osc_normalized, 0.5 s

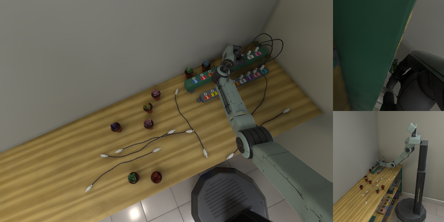R 742 -397 76, -15 -93 -33, 99 -15 -1, 0, tips 22 44 129, 25 70 133, 8 55 75, -14 52 67. Base. Camera 347 191 840, 38 -8 -92, -45 -88 -11

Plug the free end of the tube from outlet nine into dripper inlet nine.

[-0.007, 0.104, 0.079, 0.028, 0.013, 0.006, 0.78, 0.007, -0.065, 0.004, -0.007, 0.068, -0.014, 0.000, -0.013, 0.051, 0.000, -0.015, 0.041, 0.000, 0.000, 0.000]
